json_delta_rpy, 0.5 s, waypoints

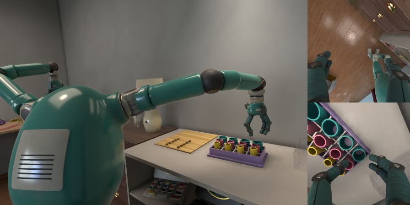R 251 -783 122, 2 -2 -100, 34 -94 2, 48, tips 0 -33 146, 12 32 147, -12 32 147. L 376 379 300, 0 0 -100, 0 -100 0, 126, tips 0 75 145, 12 -74 147, -12 -74 147. Base. Camera -668 -456 404, 98 18 -12, 17 -98 -7

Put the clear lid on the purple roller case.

{"right": {"position": {"x": 0.2, "y": -0.6, "z": 7.0}, "rotation": {"roll": 0.1, "pitch": 0.2, "yaw": 0.0}, "grip": 0.39, "thumb": {"thumb_x": 0.0, "thumb_y": 0.1, "thumb_z": 0.0}, "index": {"index_x": 0.0, "index_y": -0.2, "index_z": 0.0}, "middle": {"middle_x": 0.0, "middle_y": 0.2, "middle_z": 0.0}}, "left": {"position": {"x": 0.3, "y": -0.2, "z": 0.0}}, "base": {"forward": -0.5, "left": -0.5, "turn_left": 0.0}}
